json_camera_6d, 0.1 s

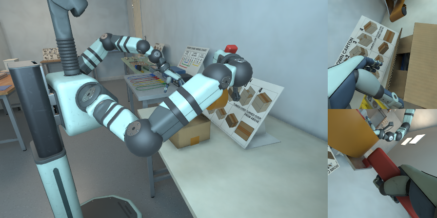R 231 -170 674, 67 -29 69, -74 -40 55, 0, tips 31 51 87, 16 28 65, 5 26 63, -7 23 61. L 56 -92 1005, 4 92 38, -97 -5 23, 81, tips 13 10 103, 18 -90 104, 3 -90 105, -11 -90 102. Base. Camera 1282, -5 -92 -38
{"right": {"position": [0.231, -0.170, 0.674], "rotation": [-0.114, 0.869, 0.481, -0.736, -0.399, 0.547], "gripper": 0.000, "thumb": [0.031, 0.051, 0.087], "index": [0.016, 0.028, 0.065], "middle": [0.005, 0.026, 0.063], "ring": [-0.007, 0.023, 0.061]}, "left": {"position": [0.056, -0.092, 1.005], "rotation": [-0.234, 0.377, -0.896, -0.971, -0.049, 0.233], "gripper": 0.081, "thumb": [0.013, 0.010, 0.103], "index": [0.018, -0.090, 0.104], "middle": [0.003, -0.090, 0.105], "ring": [-0.011, -0.090, 0.102]}, "base": [0.000, 0.000, 0.000]}

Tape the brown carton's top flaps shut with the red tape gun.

{"right": {"position": [0.230, -0.164, 0.674], "rotation": [-0.105, 0.887, 0.449, -0.736, -0.373, 0.565], "gripper": 0.000, "thumb": [0.029, 0.066, 0.077], "index": [0.017, 0.037, 0.043], "middle": [0.004, 0.037, 0.044], "ring": [-0.008, 0.035, 0.038]}, "left": {"position": [0.060, -0.080, 1.001], "rotation": [-0.235, 0.378, -0.896, -0.971, -0.049, 0.234], "gripper": 0.081, "thumb": [0.013, 0.010, 0.103], "index": [0.018, -0.089, 0.104], "middle": [0.003, -0.089, 0.105], "ring": [-0.011, -0.090, 0.102]}, "base": [0.000, 0.000, 0.000]}
